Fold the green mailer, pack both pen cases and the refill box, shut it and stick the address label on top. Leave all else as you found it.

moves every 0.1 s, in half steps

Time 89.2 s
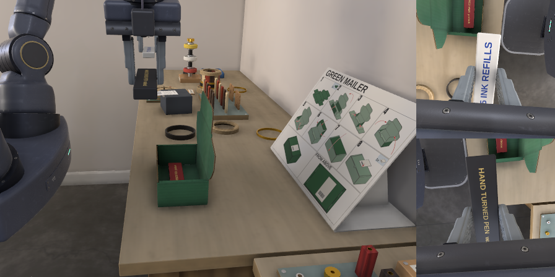C523 R480533394498599514599500515035e418463343 L468533476503598483401500485029e394467516

R497500500 L497500500
R497506500e500508500 L497506500e500508500
R498518499e500522500 L498518499e502522501
R498530499e500534500 L498532499e502534501
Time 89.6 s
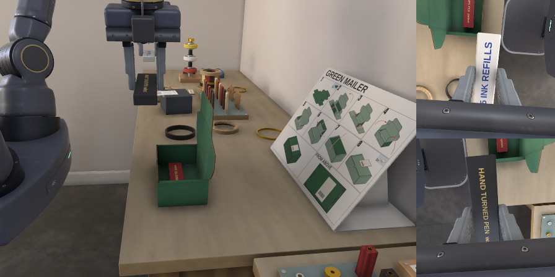C523 R480536394498599514599500515035e418466343 L468537476503598483401500485029e394469516

R498540499e501540498 L498540499e502540501
R497550500e504542498 L497550500e502542501
R497548500e503540500 L497548500e502542501
R497544500e502542501 L497544500e502542501
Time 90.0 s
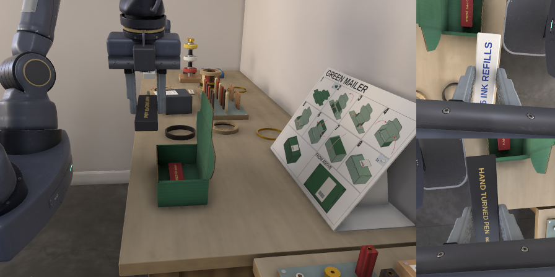C523 R480547395498599514599500515035e418475342 L468547476503598483401500485029e395478516

R498538499e500540500 L497538500e500542500
R498538499e501542498 L498538499e500542500
R498538499e501542498 L498538499e502540501
R497540500e500542500 L497540500e502542501
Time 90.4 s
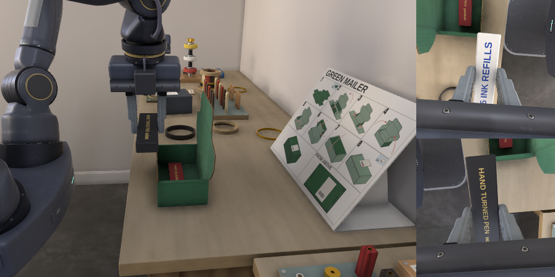C523 R481556394498599514599500515035e418484342 L468556476503598483401500485029e395487516

R497538500e500540500 L497538500e500540500
R497536500e500540500 L497538500e500540500
R498538499e500540500 L498538499e500540500
R498538499e500540500 L498536499e500540500
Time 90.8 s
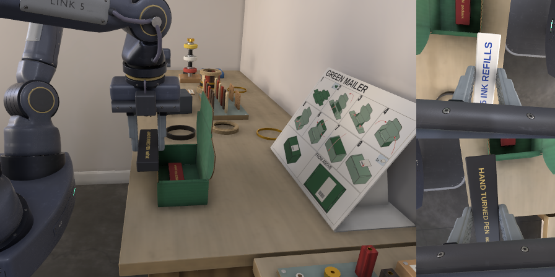C523 R480565394498599514599500515035e418493342 L468565476503598483401500485029e395496516

R498538499e500542500 L498538499e500542500
R497536500e500542500 L497538500e500542500
R497532500e500540500 L497532500e498540499
R498522499e497534500 L498522499e498534499
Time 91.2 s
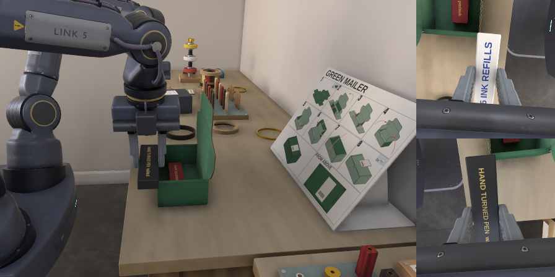C523 R480573394498599514599500515035e418502342 L468573476503598483401500485029e394505516

R498510499e499518502 L498510499e500520500
Re500504500
hold
hold
hold
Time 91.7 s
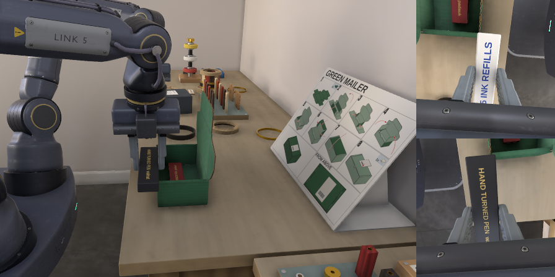C523 R480574394498599514599500515035e417504343 L468574476503598483401500485029e394507516

R505510536
R511520571
R514526587
R512524583
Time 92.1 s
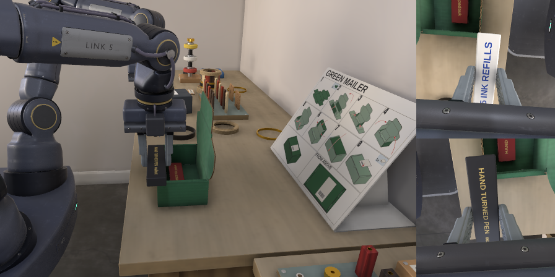C523 R483578407498599513599500515035e431508343 L468574476503598483401500485029e394507516

R514524584
R514524584
R512524583
R512524583500498500500
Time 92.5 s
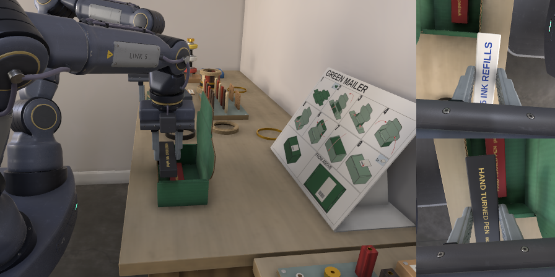C523 R486583426498599513599500515035e448513351 L468574476503598483401500485029e394507516

R513530578
R512540573
R508558549
R502568524503500500500e535528517
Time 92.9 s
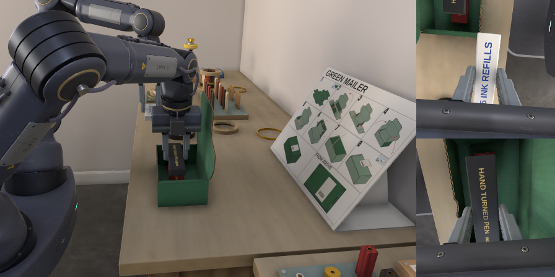C523 R489593441498599513599500516035e459519363 L468574476503598483401500485029e394507516

R498556506
R498530499 L498498499
R498514499
R498506499500500500515
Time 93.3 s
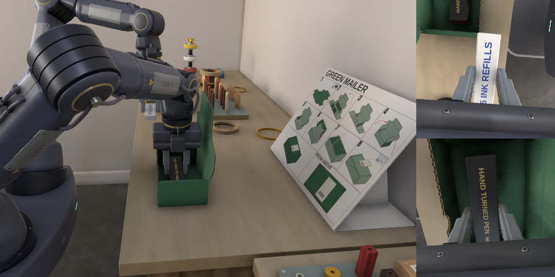C523 R489601442497599514599500516035e463522363 L468574476503598483401500485029e394507516

hold
hold
hold
hold
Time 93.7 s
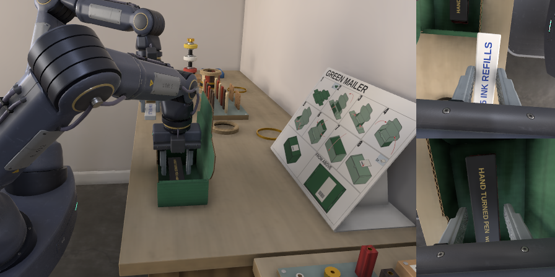C523 R489602442497599514599500516050e463522363 L468574476503598483401500485029e394507516

hold
R498492499
R500452497
R497412490
R495404464
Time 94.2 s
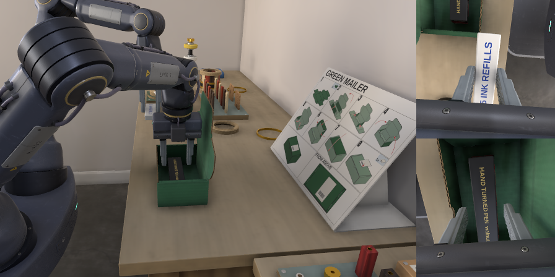C523 R489592441497599514599500516050e459519362 L468574476503598483401500485029e394507516

R496416434503500500500 L502500491
R497440412506500502500 L523510457
R495458401506500502500e436480428 L546518424
R498476398506500502500 L556524407
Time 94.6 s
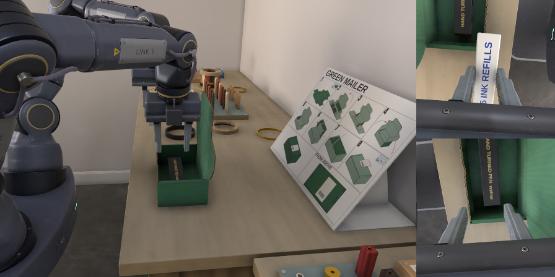C523 R488578423497598518599500516050e446513348 L473576468503598483401500486029e406511519

R498496408506500502500 L557526405
R502538461 L555530406
R507572513 L551538411498498499500
R506554525500500500500 L539562436
